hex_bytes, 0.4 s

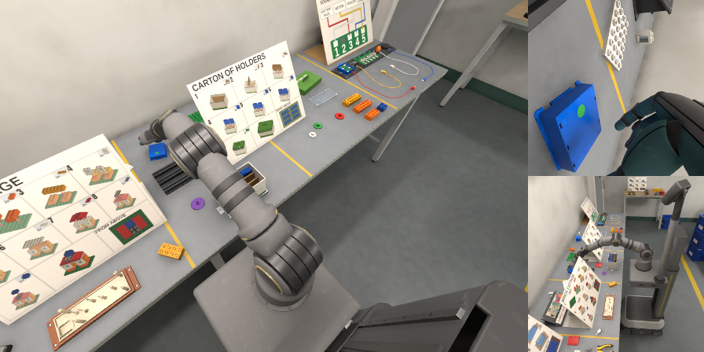R -408 623 598, -20 77 61, -95 0 -32, 42, tips 12 2 104, 12 77 105, 5 36 62. Base. Head -40 55. Camera 1467, 0 82 58, 100 0 0

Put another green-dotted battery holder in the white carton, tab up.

8AD7FF8D9800800800793800800800800800800800800800800800800800800
